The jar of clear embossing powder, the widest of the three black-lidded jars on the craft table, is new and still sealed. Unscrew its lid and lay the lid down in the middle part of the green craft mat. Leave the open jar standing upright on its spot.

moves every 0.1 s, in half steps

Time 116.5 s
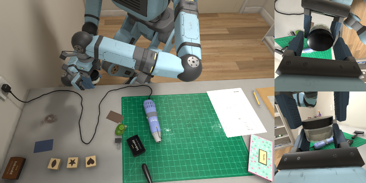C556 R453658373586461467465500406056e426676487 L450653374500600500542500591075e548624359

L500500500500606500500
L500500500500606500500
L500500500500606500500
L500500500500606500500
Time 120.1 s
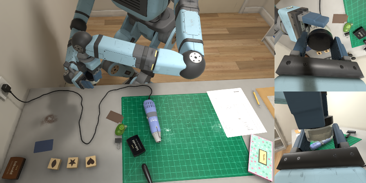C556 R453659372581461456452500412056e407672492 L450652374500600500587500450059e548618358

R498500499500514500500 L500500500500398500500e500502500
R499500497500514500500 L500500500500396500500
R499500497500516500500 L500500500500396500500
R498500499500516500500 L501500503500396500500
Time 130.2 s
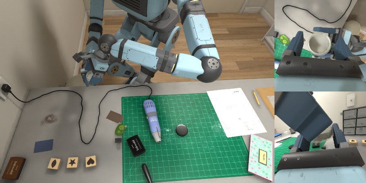C556 R451659371534461414407500463056e429691509 L448654373450584480463500593077e568627361

hold
hold
L502498501500500500460
L502498501500500500460
L500500500500500500460
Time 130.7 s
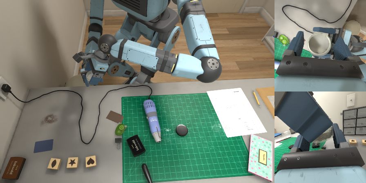C556 R451659371534461414407500463056e429691509 L448654373450584480463500593064e568628361

L500500500500500500460
L499500502502500501490
L500500500502500501490
L500500500500500500490
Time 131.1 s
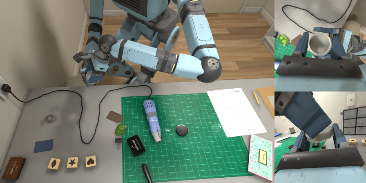C556 R451659371534461414407500463056e428691509 L448654373449584480463500593054e568628361

hold
hold
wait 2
R500500500500500500538
hold
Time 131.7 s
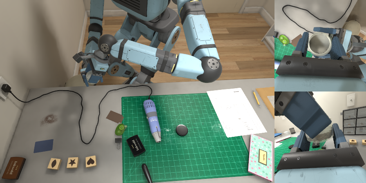C556 R451659371534461414407500463062e429691509 L448654373450584480463500593054e568628361

hold
hold
hold
hold
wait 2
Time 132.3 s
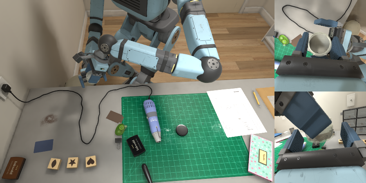C556 R451659371534461414407500463094e429691509 L448654373450584480463500593054e568628361

Re491498500
hold
Re480494498
R501500503 L502496496
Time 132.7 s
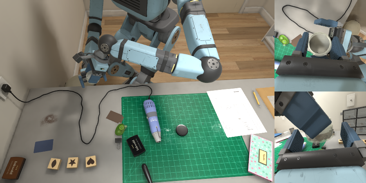C556 R451658371534461414407500463094e426690509 L448654373450584480463500593054e568628361

R494508515 L507484483
R488514530e482512529 L519472469
R486516538 L540478456500494500500e547474501
R486516538 L563494448500486500500e569474508
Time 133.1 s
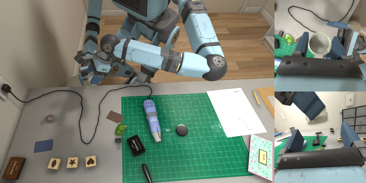C556 R449661376534461414407501463094e423692514 L453650367450584479462500592054e574624361

R486516538 L580510446500482500500
R487518536 L586520447500478500500
R488514530 L586524447500476500500
R491510525 L588524448500474500500
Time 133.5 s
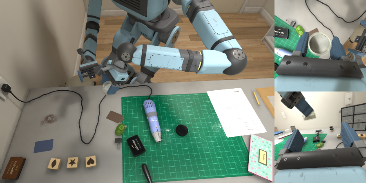C556 R446664384534461414407501463094e421695522 L471654355454584471447500585054e592620366

R495506513 L590524447500472500500
L590524447500472500500
R500500500 L589524446500470500500
L589526446500470500500
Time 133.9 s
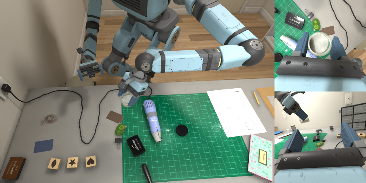C556 R445665386534461414407500463094e421695524 L491659343461584462430499572054e608615373

L590524449498470499500
L590524449500468500500
L590524449501468498500
L590524447501468498500
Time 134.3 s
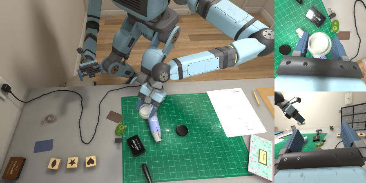C556 R446665386534461414407500463094e421695524 L511665332471584454415500553054e619609380

L590524447500468500500
L591524450500470500500
L591524450498470499500
L590524449498470499500
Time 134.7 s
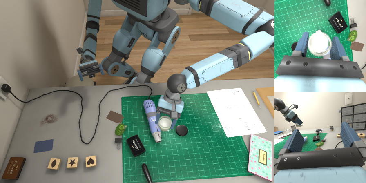C556 R446665386534461414407500463094e421695524 L531670321482584448405500532054e626603386

L590524449500470500500
L590524449500472500500
L589528450500474500500
L584538455501476498500
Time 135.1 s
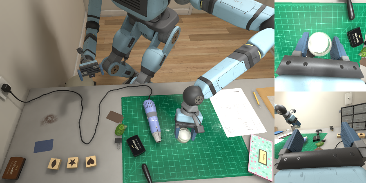C556 R446665386534461414407500463094e421695524 L551676310494584446401499511054e629599389

L571558461501476498500
L553576470500480500500
L529584484498486499500
L512582495498492499500
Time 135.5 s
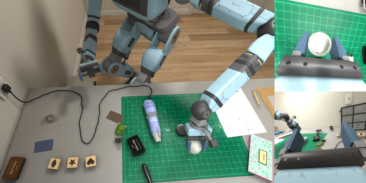C556 R446665386534461414407500463094e421695524 L563691303502584446400500496054e627603387

L503570499
L500556500
L499542502e484516487
L499530502
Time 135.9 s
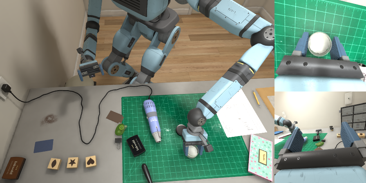C556 R446665386534461414407500463094e421695524 L564704303503584446400500495054e624609384

L498512499
hold
L499504502
hold
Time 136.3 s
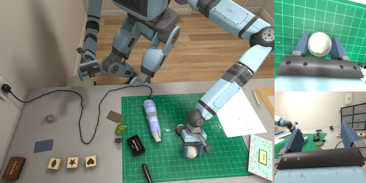C556 R446665386534461414407500463094e421695524 L564706303503584445400500495054e623610383

hold
L499504502502500501500
L500500500500500500500
hold
hold
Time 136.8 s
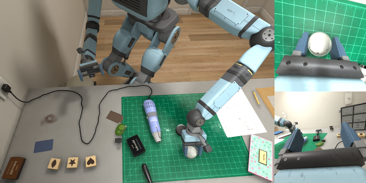C556 R446665386534461414407501463094e421695524 L564706303503584445400500495054e623610383

hold
L500502500500500500518
hold
hold
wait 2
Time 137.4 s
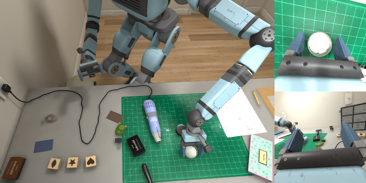C556 R446665386534461414407500463094e421695524 L564706303503584445400500495072e623610383

L500498500
L500496500
L499484506502500501500
L499470515
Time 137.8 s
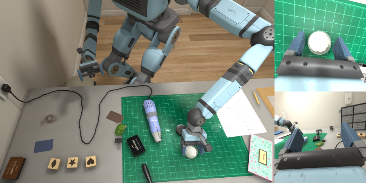C556 R446665385534461414407501463094e421695524 L563703304503584446400500495072e624609384

L499452527
L500442534
L499434540
L497430546
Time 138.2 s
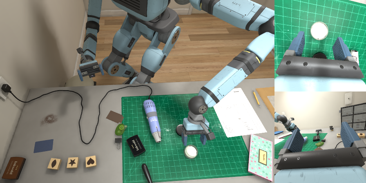C556 R445665386534461414407500463094e421695524 L563690312503584446400500495072e629601388

L498434549
L498442545
L498452538
L499462531
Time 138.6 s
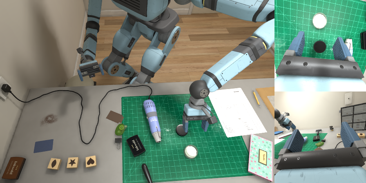C556 R446665386534461415407500463094e421695524 L562678322503584446400500495072e634592395

L498478520
L499492506
hold
hold
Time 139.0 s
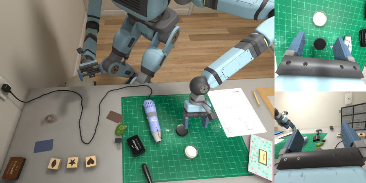C556 R446665385534461414407501463094e421695524 L562676323503584446400500495072e635590396

hold
hold
hold
hold
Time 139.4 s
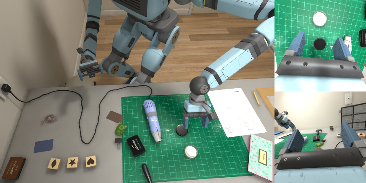C556 R446665386534461414407500463094e421695524 L562676323503584446400500495072e635590396

hold
hold
hold
hold
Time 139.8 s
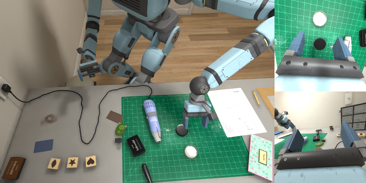C556 R446665386534461414407500463094e421695524 L562676323503584446400500495072e635590396

done
